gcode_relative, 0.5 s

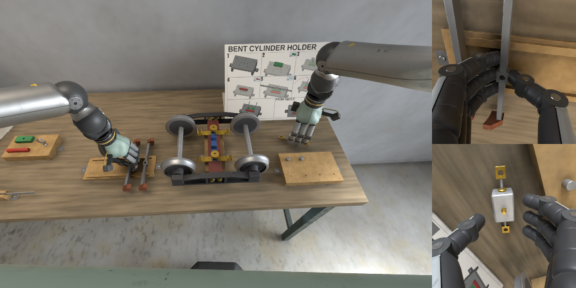R 627 -297 65, -3 2 -100, -96 28 4, 48, tips 0 -34 145, 23 31 147, 0 32 147, -23 31 146. L 498 320 33, 1 -11 -99, -7 99 -11, 9, tips 0 12 144, 23 -11 146, 0 -14 147, -23 -11 146. Base. Head 1 54. Camera 129 2 673, 58 1 -81, 2 -100 0

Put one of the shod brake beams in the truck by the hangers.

T1 G91 G1 X-1.0 Y0.8 Z0.1 A0.0 B0.0 C0.0 S47.5
T2 G91 G1 X0.0 Y-1.8 Z29.0 A0.0 B0.0 C0.0 S0.0
